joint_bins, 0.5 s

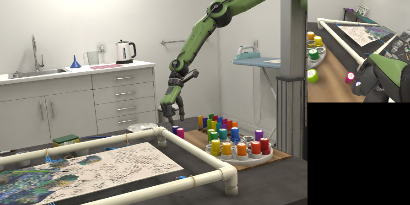R joints -50 59 43 22 111, 62 -701 87, 9 17 -98, 55 -83 -9, 26, tips 15 19 124, 15 75 126, 6 43 74, -10 41 66. Torso joints 865. Base. Camera 1370 -1036 450, -96 18 -21, 20 98 -7

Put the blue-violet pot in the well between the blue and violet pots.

140 119 109 137 126 68 128 128 128 128 128 128 128 128 128 128 128 128 126 128 128 128
